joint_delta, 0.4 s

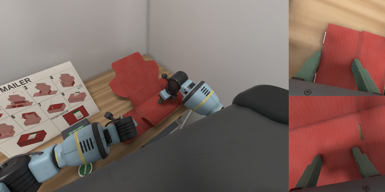R joints 36 34 -19 98 36 -87 7, 495 -326 17, 26 6 -96, 23 -97 0, 60. L joints 71 7 -90 97 26 -92 106, 416 -38 27, 43 3 -90, 26 -96 9, 61. Torso joints 463. Base. Head -25 52. Camera 144 -31 614, 56 -26 -79, -42 -91 0

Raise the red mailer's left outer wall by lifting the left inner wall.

R497497498491501508496499 L492510498502489518500499 B500500500 E500500
